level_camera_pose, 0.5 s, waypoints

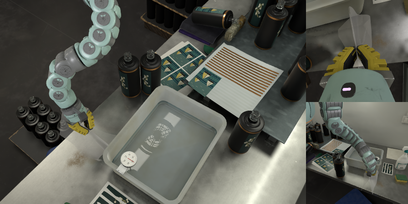R -233 910 492, 33 91 -26, -61 0 -79, 0. Camera 1023, 0 83 55, 100 0 0
R442728373533591474439500421000

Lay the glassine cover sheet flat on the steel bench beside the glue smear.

R442737373533591474439499421000
